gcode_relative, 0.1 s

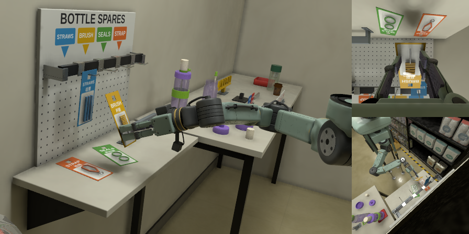R 783 83 132, 90 6 -42, -7 100 0, 43. Base. Camera 234 986 508, 40 -87 -29, -88 -45 13

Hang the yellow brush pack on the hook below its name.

G91 G1 X13.6 Y-15.1 Z10.1 A0.2 B-6.3 C-0.1 S39.3
